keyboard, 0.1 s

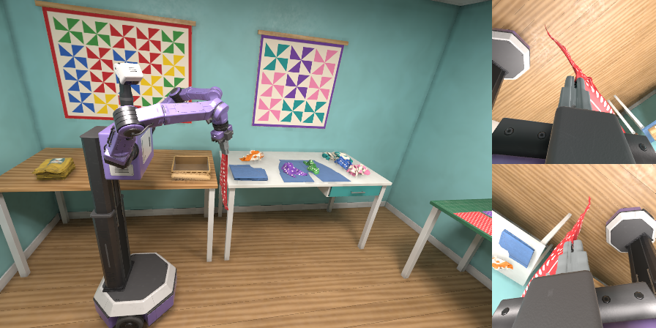R -62 389 1038, 18 95 25, -57 31 -76, 2. L -111 388 1367, 24 95 -18, 77 -30 -57, 2. Base. Camera 881, 4 39 92, 100 -9 0

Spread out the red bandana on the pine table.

R> x2 L> x2 B 0 0 0.9
